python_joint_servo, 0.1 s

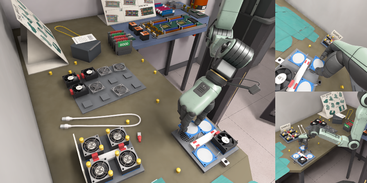R joints -37 -2 117 -24 -86 40, 486 220 81, 0 3 -100, 99 -13 0, 23, tips 20 27 149, 20 83 150, 8 54 76, -13 52 68. Torso joints 745. Base. Camera 889 398 594, -48 -55 -69, -79 61 5
arm.servo_j([-0.641, -0.034, 2.036, -0.412, -1.496, 0.704])
arm.gripper.move(0.023)
arm.move_thumb(0.020, 0.027, 0.149)
arm.move_index(0.020, 0.083, 0.150)
arm.move_middle(0.008, 0.054, 0.076)
arm.move_ring(-0.013, 0.052, 0.068)
torso.move(0.745)
base.move(0.000, 0.000, 0.000)

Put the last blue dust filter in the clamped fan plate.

arm.servo_j([-0.641, -0.036, 2.029, -0.413, -1.489, 0.708])
arm.gripper.move(0.007)
arm.move_thumb(0.021, 0.041, 0.146)
arm.move_index(0.022, 0.069, 0.147)
arm.move_middle(0.008, 0.053, 0.076)
